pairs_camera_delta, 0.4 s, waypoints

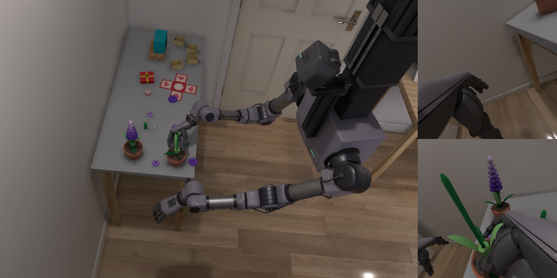R -153 43 1725, -7 99 8, -99 -8 7, 25, tips 15 19 124, 23 74 126, 5 43 73, -11 40 65, -27 38 58. L -188 334 1673, -11 58 80, 97 -11 22, 96, tips 15 12 123, 26 -105 124, 5 -106 125, -16 -106 122, -40 -102 103. Base. Camera 2296, 11 -58 -80

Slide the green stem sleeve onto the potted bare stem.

R: position x=-17 y=-64 z=+13 rotation rx=+0.8 ry=+1.2 rz=+1.6 grip=+1 thumb thumb_x=+0 thumb_y=+0 thumb_z=+0 index index_x=+0 index_y=+0 index_z=+0 middle middle_x=+0 middle_y=+0 middle_z=+1 ring ring_x=+0 ring_y=+0 ring_z=+0 little little_x=+0 little_y=+0 little_z=+0 | L: position x=+0 y=+0 z=+0 | base forward=+0 left=+0 turn_left=+0.0
